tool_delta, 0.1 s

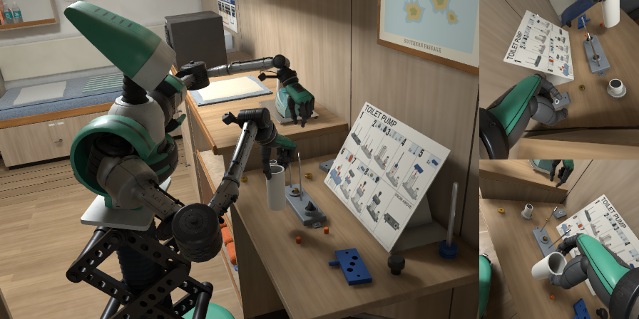R 44 570 1127, -4 100 3, 63 0 78, 46, tips 15 15 124, 24 76 125, 6 75 125, -10 42 56, -22 42 51. L 155 577 1498, -1 100 0, -56 0 83, 11, tips 15 -28 124, 15 -66 126, 6 -44 74, -10 -40 66, -22 -39 60. Base. Camera 1550, -4 42 91, 100 10 0

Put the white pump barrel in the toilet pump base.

R528548501500500501485t502521496i499489498m500491498r500499501l500500500 L500500500500500500501t500500500i500500500m500500500r500500499l500500500 B500500500
